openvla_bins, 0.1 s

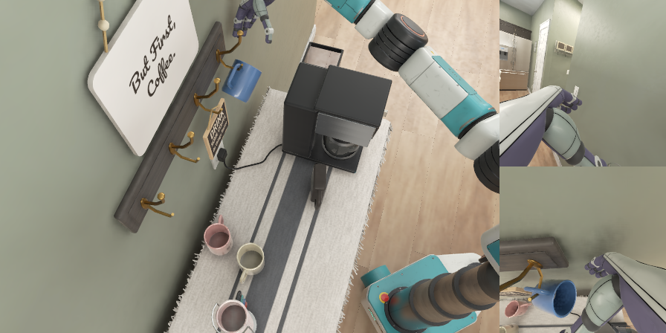R 5 -341 1057, -4 92 39, -67 -31 67, 93, tips 15 -15 120, 21 109 117, 4 110 120, -12 110 116, -28 106 95. L 148 331 612, -72 -12 68, 59 -62 52, 93, tips 15 10 122, 21 -103 119, 4 -105 123, -13 -106 119, -28 -101 98. Camera 1292, -5 -42 -90

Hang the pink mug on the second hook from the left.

141 134 124 131 126 119 254 130 124 127 128 131 126 128 131 125 128 128 128 128 128 128 128 128 128 128 128 128 255 128 128 128 128 128 128 128 128 128 128 128 128 128 128 128
